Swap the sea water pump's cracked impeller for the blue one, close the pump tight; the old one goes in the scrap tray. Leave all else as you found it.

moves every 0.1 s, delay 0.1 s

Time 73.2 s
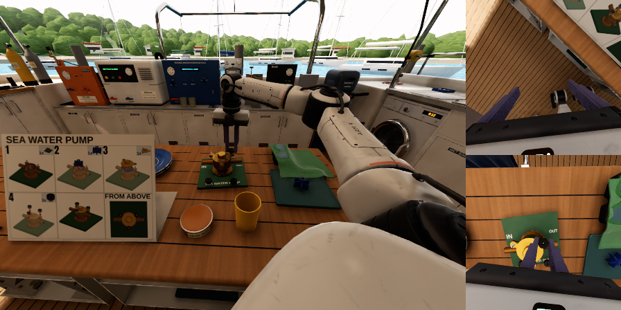C533 R499588393500600500600500501025e556528344 L385575249500600500569500573128e390520175 E454533

R500500500500469500509
R500500500500489500500
hold
R500500500500504500500
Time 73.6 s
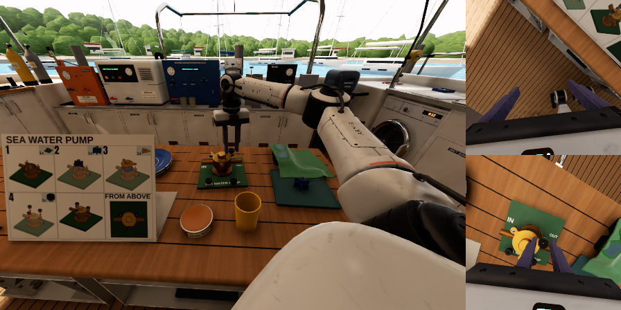C533 R499588393500600500596500529035e556528344 L385575249500600500569500573128e390520175 E454533

R500500500500524500500
R500500500500544500500
R500500500500553500500
R500500500500555500500
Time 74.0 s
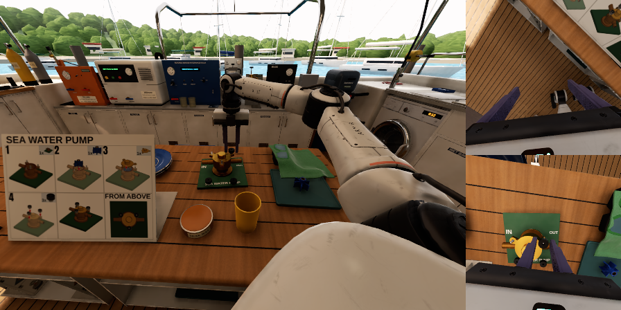C533 R499588393500600501599500484034e556528344 L385575249500600500569500573128e390520175 E454533

R500500500500555500500e498496500
R500500500500555500500
R500499500500555501500
R500500500500555501500
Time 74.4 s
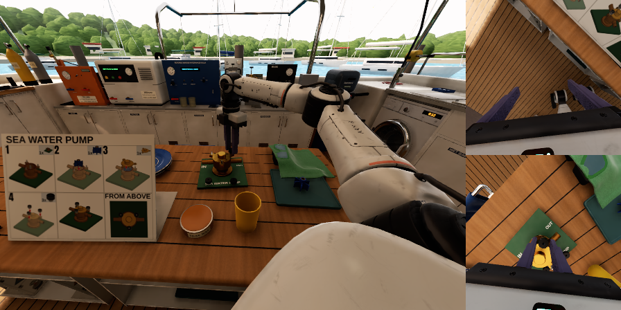C533 R499588393500600500554500416034e556527344 L385575249500600500569500573128e390520175 E454533

R500500500500554500500
R500500500500554500500e500496499
R500500500500555500500
R500500500500555501500
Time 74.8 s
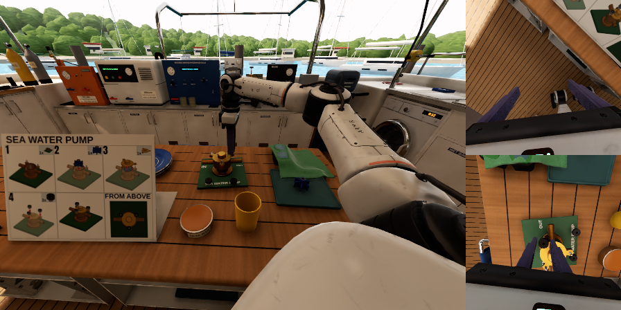C533 R499588393500600500474500403034e556526344 L385575249500600500569500573128e390520175 E454533

R500500500500555500500
R500500500500555500500
R500500500500555500500
R500500500500555500500e500496499
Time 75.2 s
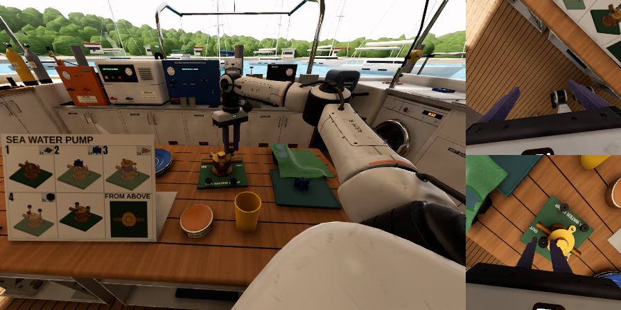C533 R499588393500600500411500454034e556526344 L385575249500600500569500573128e390520175 E454533

R500500500500554500500
R500500500500554500500
R500500500500555500500
R500500500500555500500
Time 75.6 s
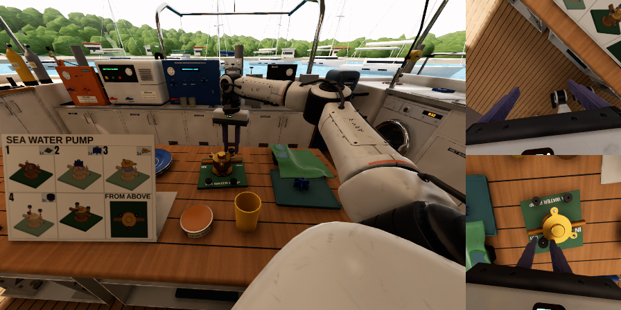C533 R499588393500600500406500535034e556525343 L385575249500600500569500573128e390520175 E454533

R500500500500555500500e500497499
R500500500500551500500
R500500500500531500500
R500500500500511500500
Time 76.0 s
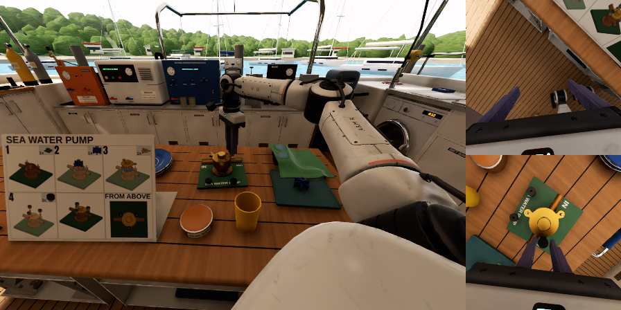C533 R499588393500600500457500590034e556524343 L385575249500600500569500573128e390520175 E454533

hold
R500500500500499500466
hold
hold
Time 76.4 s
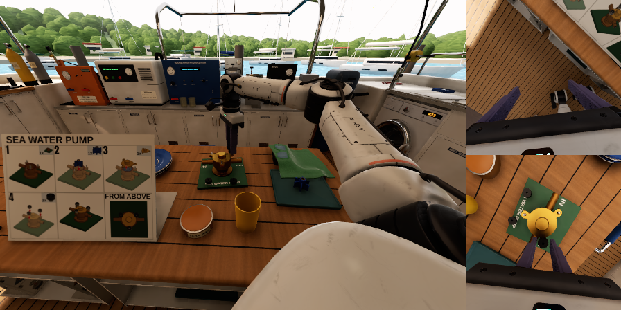C533 R499588393500600500461500592034e556524343 L385575249500600500569500573128e390520175 E454533

hold
hold
hold
R500500500500497500500
R500500500500477500500
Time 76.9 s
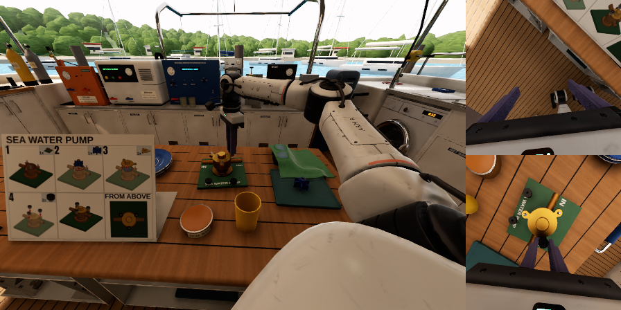C533 R499588393500600500460500592025e556524343 L385575249500600500569500573128e390520175 E454533

R500500500500456500500
R500500500500447500500e501499499
R500500500500446500500
R500500500500445500500
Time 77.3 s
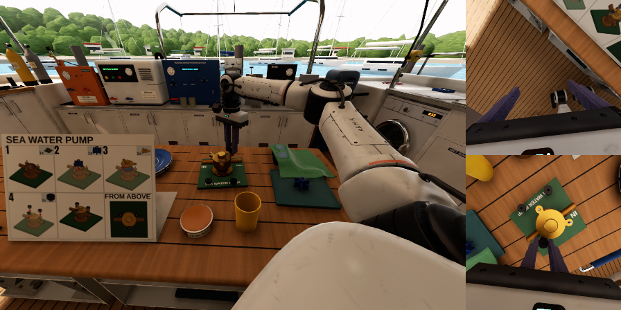C533 R499588393500600500418500558025e556525343 L385575249500600500569500573128e390520175 E454533

R500500500500445500500
R500500500500445500500
R500500500500445500500
R500500500500445500500
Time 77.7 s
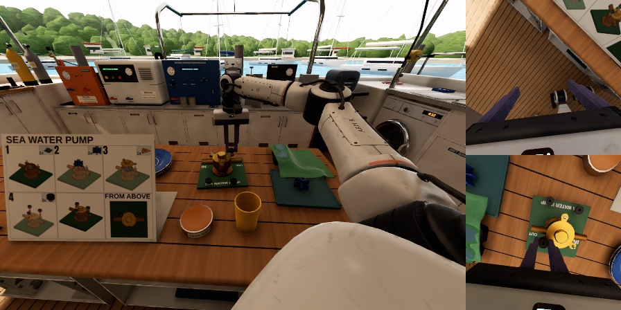C533 R499588393500600500405500468025e556526343 L385575249500600500569500573128e390520175 E454533

R500500500500445500500e500499500
R500500500500445500500
R500500500500446500500
R500500500500446500500
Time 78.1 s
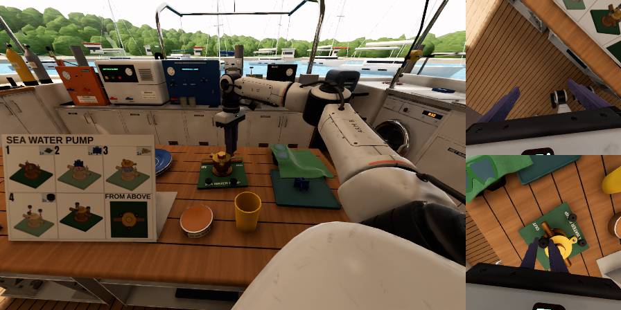C533 R499588393500600500451500413025e556526344 L385575249500600500569500573128e390520175 E454533

R500500500500445500500
R500500500500445500500
R500500501500445500500
R500500501500445500500e500498499
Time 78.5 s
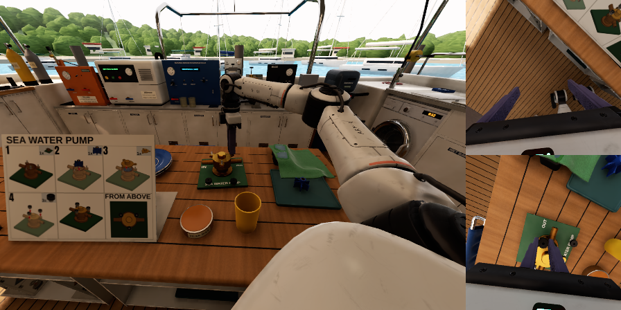C533 R499588393500600500541500409025e556528344 L385575249500600500569500573128e390520175 E454533

R500500501500445500500
R500500501500445500500
R500500501500445500500
R500500501500446500500
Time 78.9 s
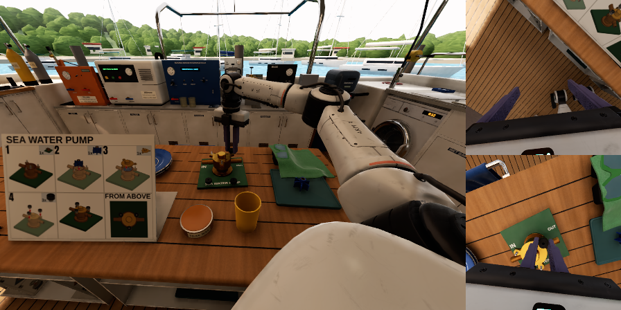C533 R499588393500600500592500460025e556528344 L385575249500600500569500573128e390520175 E454533

R500500501500449500510
R500500501500468500509
hold
R500500501500499500500
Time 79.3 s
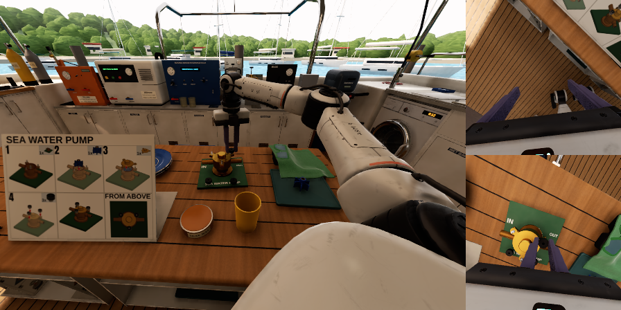C533 R499588393500600500596500528025e556529344 L385575249500600500569500573128e390520175 E454533

hold
hold
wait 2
R500500500500523500500
R500500500500546500500e500495499
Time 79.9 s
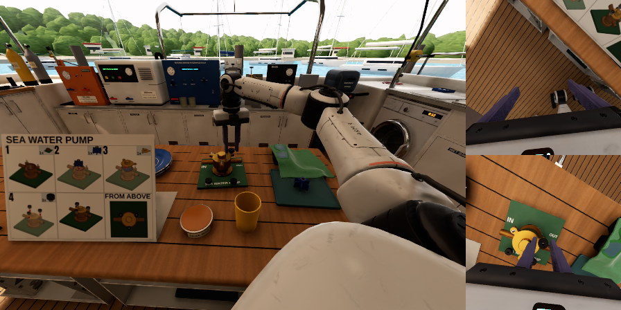C533 R499588393500600500596500529034e556529344 L385575249500600500569500573128e390520175 E454533

R500500500500554500500
R500499499500555500500
R500500500500555500500
R500500500500555500500
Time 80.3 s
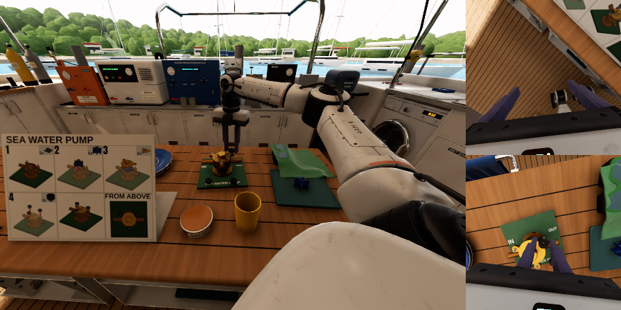C533 R499588393500600500589500455034e556527344 L385575249500600500569500573128e390520175 E454533

R500500500500555500500
R500500500500555500500
R500500500500555500500e500496499
R500500500500554500500
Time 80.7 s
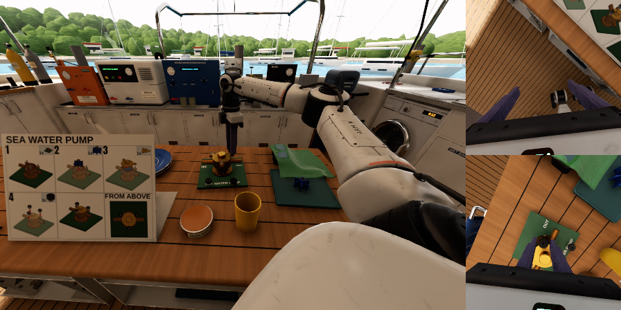C533 R499588393500600500526500403034e556527344 L385575249500600500569500573128e390520175 E454533

R500500500501554501500
R500500500501555500500
R500500500500555500500
R499500500500555500500
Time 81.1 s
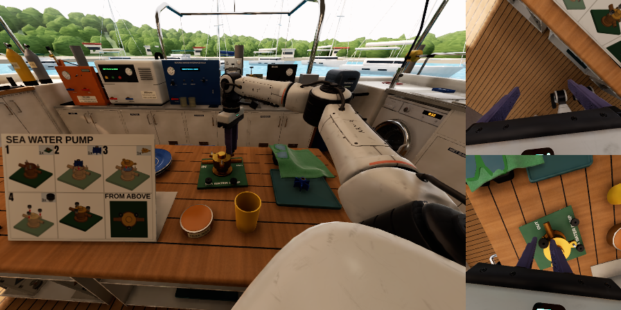C533 R499588393500600501446501416034e556526343 L385575249500600500569500573128e390520175 E454533

R500500500500555501500e500496500
R500500500500555501500
R501500500500555500500
R500500500500554500500
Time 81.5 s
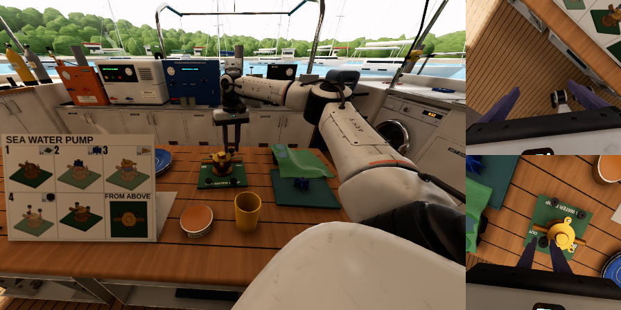C533 R499588393500600500400500495034e556525343 L385575249500600500569500573128e390520175 E454533

R500500500500554500500
R500500500500555500500
R500500500500555500500e499495499
R500500500500551500500
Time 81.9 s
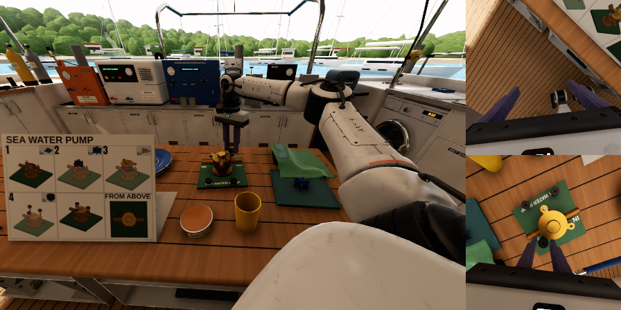C533 R499588393500600500422500563034e556525343 L385575249500600500569500573128e390520175 E454533

R500500500500531500500
R500500500499511500500
hold
R500500499500500500466
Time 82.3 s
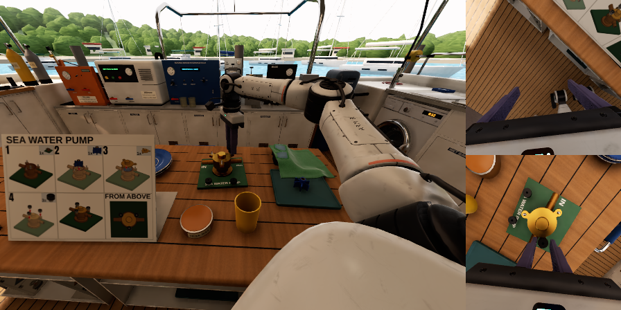C533 R499588393500600500461500592034e556524343 L385575249500600500569500573128e390520175 E454533

hold
hold
hold
hold
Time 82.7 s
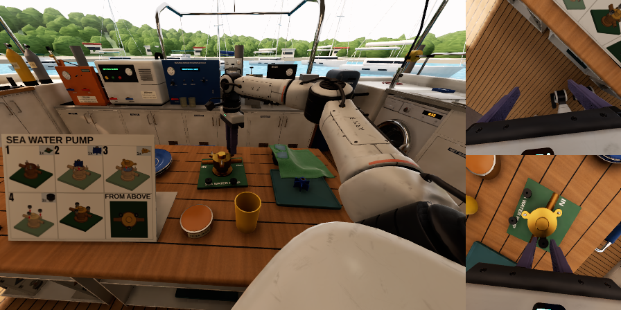C533 R499588393500600500461500592026e556524343 L385575249500600500569500573128e390520175 E454533

hold
R500500500500496500500
R500500500500476500500
R500500500500456500500
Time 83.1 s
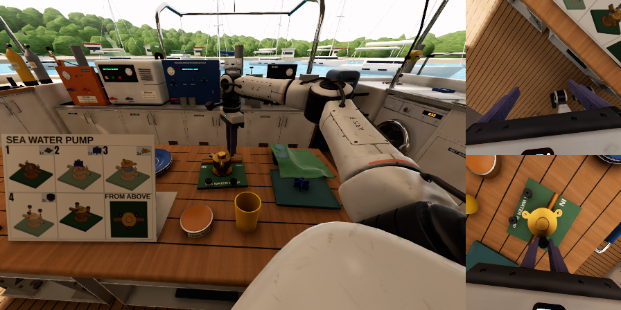C533 R499588393500600500454500589025e556524343 L385575249500600500569500573128e390520175 E454533

R500500500500447500500
R500500500500445500500
R500500500500445500500e500500500
R500500500500446500500
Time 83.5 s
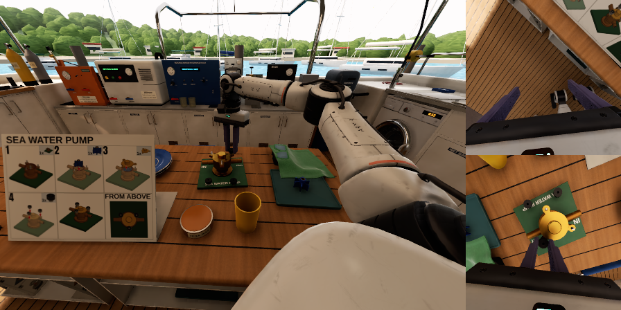C533 R499588393500600500408500539025e556525343 L385575249500600500569500573128e390520175 E454533

R500500500500446500500
R500500500500445500500
R500500500500445500500
R500500500500445500500
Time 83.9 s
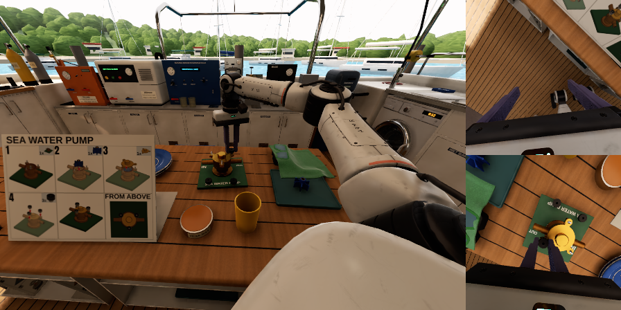C533 R499588393500600500409500458025e556526343 L385575249500600500569500573128e390520175 E454533

R500500500500445500500e499499500
R500500500500445500500
R500500500500445500500
R500500500500445500500
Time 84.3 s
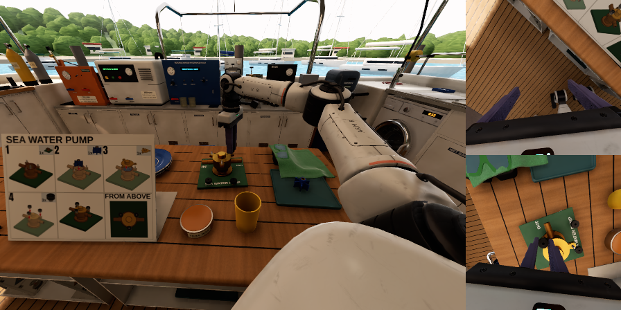C533 R499587393500600500470500405025e556526344 L385575249500600500569500573128e390520175 E454533

R500500501500445500500
R500500501500445500500
R500500501500446500500e499499500
R500500500500446500500
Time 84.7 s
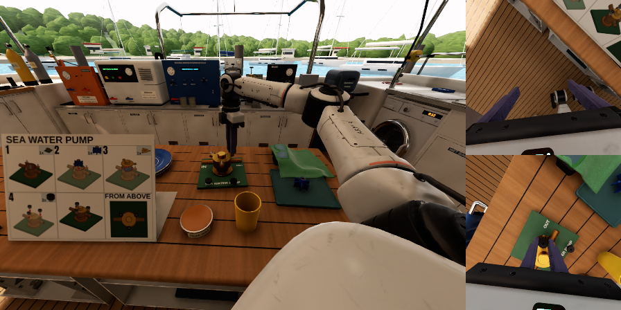C533 R499587393500600500551500414025e556528344 L385575249500600500569500573128e390520175 E454533

R500500500500445500500
R500500501500445500500
R500500501500445500500
R500500501500449500510
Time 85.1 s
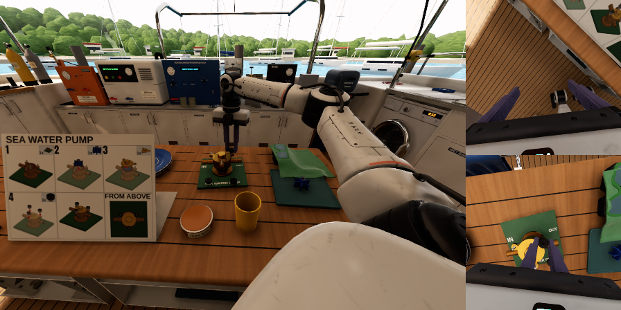C533 R499587393500600500600500490025e556528344 L385575249500600500569500573128e390520175 E454533

R500500501500468500509
hold
hold
hold
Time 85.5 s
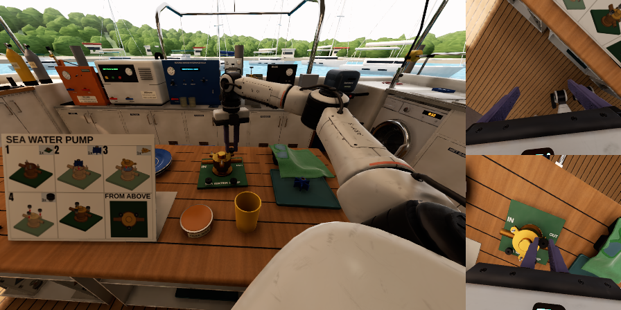C533 R499587393500600500596500529025e556529344 L385575249500600500569500573128e390520175 E454533

hold
R500500499500504500500
R500500499500523500500e501496499
R500500500500544500500
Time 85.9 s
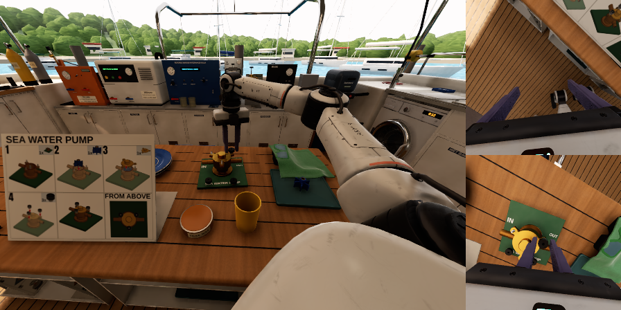C533 R499587393500600500596500526034e556529344 L385575249500600500569500573128e390520175 E454533

R499500500500553500500
R500500500500555500500
R500500500500555500500
R500500500500555500500
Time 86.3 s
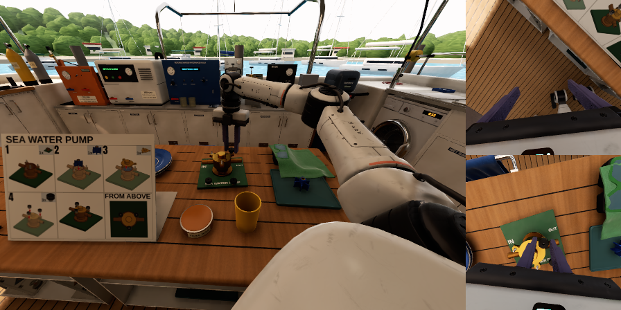C533 R499587393500600500589500454034e556528344 L385575249500600500569500573128e390520175 E454533

R500500500500554500500e500495499
R500500500500554500500
R500499500501555501500
R500500500500555501500
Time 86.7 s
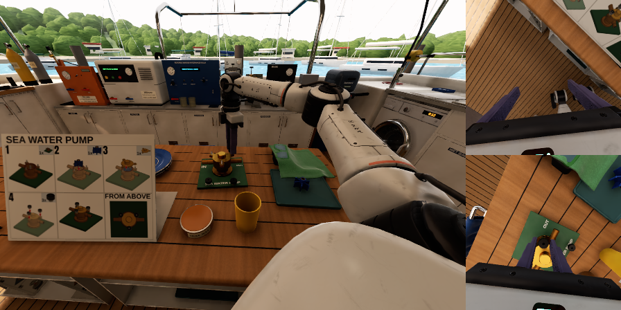C533 R499587393500600500526500404034e555526344 L385575249500600500569500573128e390520175 E454533

R500500500500555500500
R500501500500555500500
R500500500500555500500
R500500500500555500500e499495499
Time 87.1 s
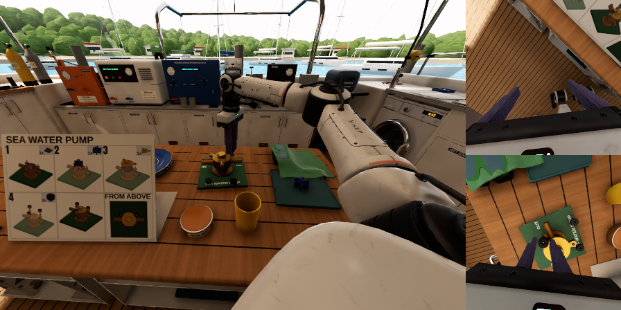C533 R499588393500600500446500416034e556527344 L385575249500600500569500573128e390520175 E454533

R500500500500554500500
R500499500500554500500
R500500500500555500500
R500500500500555500500
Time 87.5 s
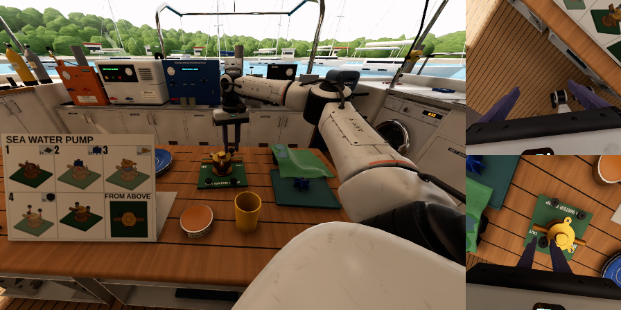C533 R499587393500600500401500484034e556525343 L385575249500600500569500573128e390520175 E454533

R500500500500555500500
R500500500500555500500e500496499
R500500500500554500500
R500500500500554500500
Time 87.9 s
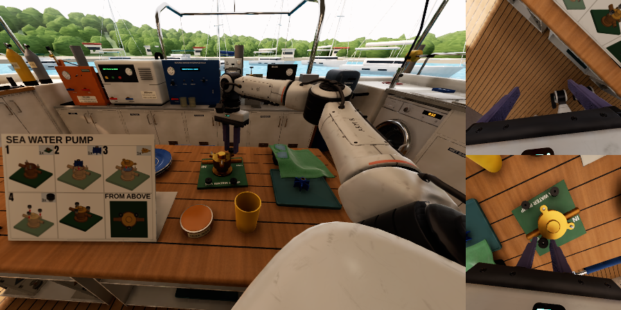C533 R499588393500600500422500563034e556525343 L385575249500600500569500573128e390520175 E454533

R500501500500555500500
R500500500500551500500
R500499500500532500500
hold
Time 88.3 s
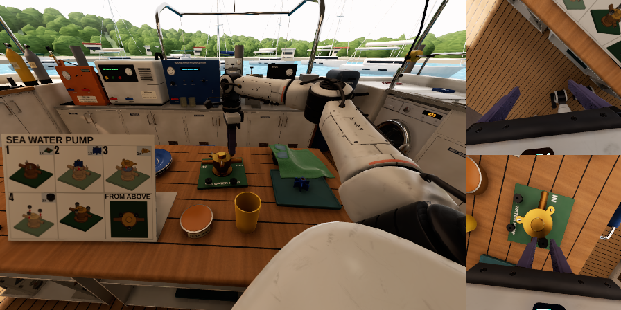C533 R499588393500600500492500600034e556524343 L385575249500600500569500573128e390520175 E454533

hold
R500500500500500500466
hold
hold
hold
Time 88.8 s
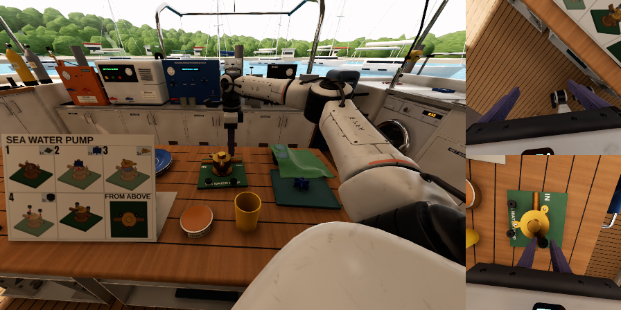C533 R499588393500600500502500600034e556524343 L385575249500600500569500573128e390520175 E454533

hold
hold
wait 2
R500500500500476500500
R500500500500453500500e500500500
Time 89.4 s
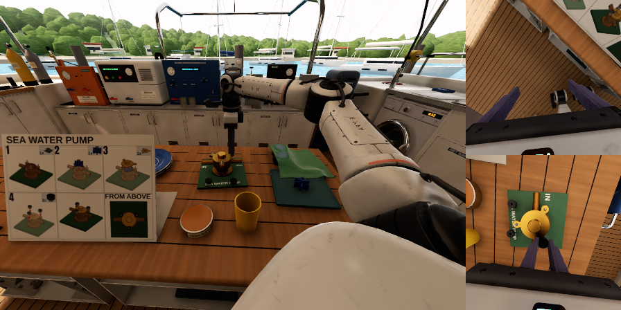C533 R499588393500600500502500600025e556524343 L385575249500600500569500573128e390520175 E454533

R500500500500446500500
R500500501500446500500
R500500501500445500500
R500499501500445500500
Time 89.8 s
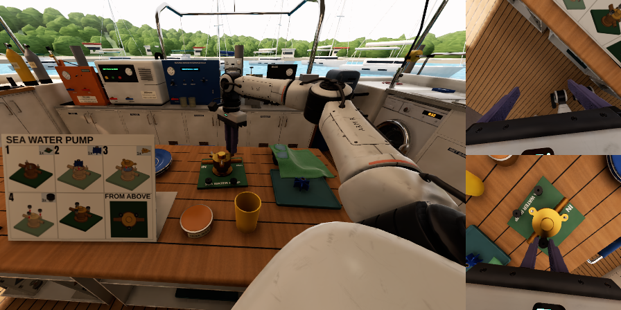C533 R499587393500600500432500573025e556525343 L385575249500600500569500573128e390520175 E454533

R500499501500445500500e499499500
R500499501500445500500
R500499501500446500500
R500499501500446500500
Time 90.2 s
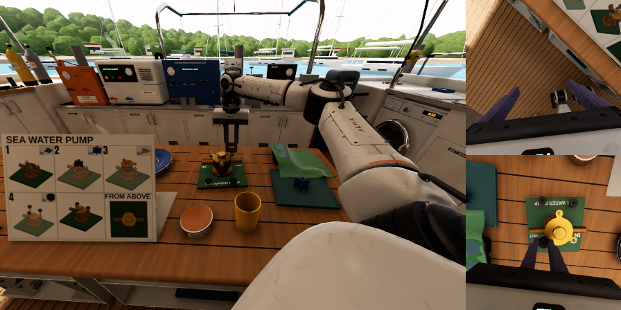C533 R499587393500600500401500488025e556525343 L385575249500600500569500573128e390520175 E454533

R500499501501445500500
R500499501501445500500
R500498501500445500500e499500500
R500498501500445500500
